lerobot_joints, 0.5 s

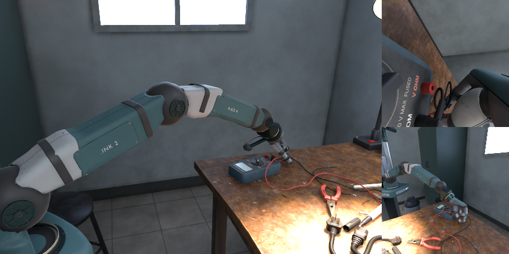R joints 21 64 50 16 -50, 815 -315 24, 17 -57 -81, 96 28 0, 0, tips 14 38 124, 16 57 126, 6 44 64. Torso joints 471. Camera -156 -484 485, 81 47 -35, 50 -86 0
{"j1.pos": 21.5, "j2.pos": 63.8, "j3.pos": 50.0, "j4.pos": 16.2, "j5.pos": -50.4, "grip.pos": 0, "thumb_x.pos": 13.7, "thumb_y.pos": 37.8, "thumb_z.pos": 124.4, "index_x.pos": 16.0, "index_y.pos": 57.1, "index_z.pos": 125.6, "middle_x.pos": 6.4, "middle_y.pos": 43.7, "middle_z.pos": 64.2, "t1.pos": 471.3}

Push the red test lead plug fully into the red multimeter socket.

{"j1.pos": 20.2, "j2.pos": 52.0, "j3.pos": 59.9, "j4.pos": 17.9, "j5.pos": -49.9, "grip.pos": 0, "thumb_x.pos": 15.6, "thumb_y.pos": 47.8, "thumb_z.pos": 121.2, "index_x.pos": 17.6, "index_y.pos": 46.9, "index_z.pos": 122.0, "middle_x.pos": 6.4, "middle_y.pos": 44.7, "middle_z.pos": 62.9, "t1.pos": 471.2}
